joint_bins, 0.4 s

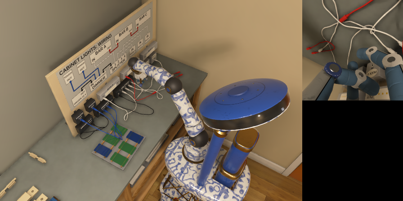R joints 16 37 6 65 -28 76 -10, 599 -218 164, -1 -41 -91, 99 10 -6, 24, tips 0 28 102, 14 8 146, -13 8 146. Torso joints 477. Base. Camera -139 760 1360, 38 -54 -76, -82 -57 0

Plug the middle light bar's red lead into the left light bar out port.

131 134 140 138 102 133 21 42 128 128 128 128 128 128 128 128 128 128 128 128 128
